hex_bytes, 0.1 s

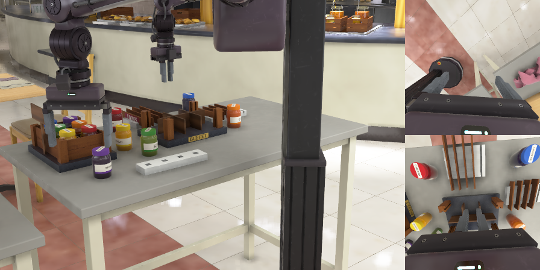R -141 389 2007, 1 100 -1, 78 0 62, 18. L -267 341 1088, 0 100 0, -99 0 10, 110. Base. Camera 586, -1 29 96, 100 2 0

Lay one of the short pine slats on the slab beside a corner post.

80B95D8AE800800800D687FF804801800800800000800800800
